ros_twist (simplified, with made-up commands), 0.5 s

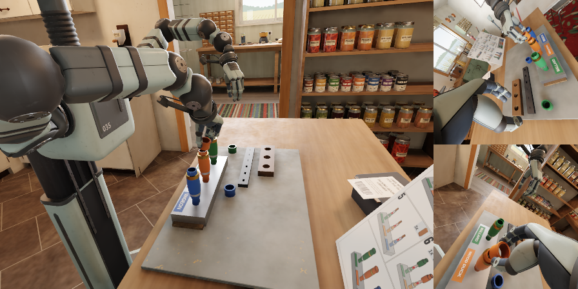R 398 0 172, -26 8 -96, 31 95 -1, 27, tips 13 20 104, 20 59 105, 5 59 105, -8 36 47. L 435 277 218, 0 1 -100, -56 83 0, 39, tips 12 -13 105, 20 -65 106, 5 -65 105, -9 -34 55. Base. Camera 582 -566 460, -23 86 -45, 97 22 -8

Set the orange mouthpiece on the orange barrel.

right_twist: {linear: {x: -0.003, y: -0.001, z: -0.016}, angular: {x: 0.04, y: -0.01, z: -0.02}}
right_gripper: {position: 0.012}
right_thumb: {thumb_x: 0.000, thumb_y: 0.000, thumb_z: 0.000}
right_index: {index_x: 0.000, index_y: 0.000, index_z: 0.000}
right_middle: {middle_x: 0.000, middle_y: 0.000, middle_z: 0.000}
right_ring: {ring_x: 0.000, ring_y: 0.000, ring_z: 0.000}
left_twist: {linear: {x: 0.000, y: 0.000, z: 0.000}, angular: {x: 0.00, y: 0.00, z: 0.00}}
left_gripper: {position: 0.039}
left_thumb: {thumb_x: 0.000, thumb_y: 0.000, thumb_z: 0.000}
left_index: {index_x: 0.000, index_y: 0.000, index_z: 0.000}
left_middle: {middle_x: 0.000, middle_y: 0.000, middle_z: 0.000}
left_ring: {ring_x: 0.000, ring_y: 0.000, ring_z: 0.000}
cmd_vel: {linear: {x: 0.000, y: 0.000}, angular: {z: 0.000}}
